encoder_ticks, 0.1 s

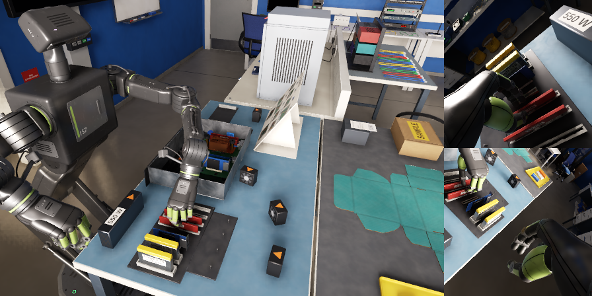R joints 120 104 -99 126 90 -73 8, 351 -402 192, 1 -1 -100, 97 26 1, 18, tips 16 30 124, 24 63 125, 6 63 126, -10 40 66, -22 39 59. L joints 84 3 -94 67 107 -52 -34, 486 -144 53, -1 0 -100, 1 100 0, 14, tips 15 -32 124, 24 -61 125, 6 -61 125, -10 -40 66, -22 -39 59. Torso joints 417. Base. Camera 789 -716 745, -24 80 -56, 95 30 3
3419,3231,918,3481,3076,1213,2141,18,16,30,124,24,63,125,6,63,126,-10,40,66,-22,39,59,3009,2081,976,2807,3262,1461,1658,14,15,-32,124,24,-61,125,6,-61,125,-10,-40,66,-22,-39,59,417,0,0,2048

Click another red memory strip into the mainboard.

3419,3231,918,3481,3077,1212,2141,18,16,30,124,23,63,125,6,63,126,-10,40,66,-22,39,59,2997,2079,970,2808,3250,1474,1663,14,15,-33,124,24,-61,125,6,-61,125,-10,-40,66,-21,-39,59,416,0,0,2048
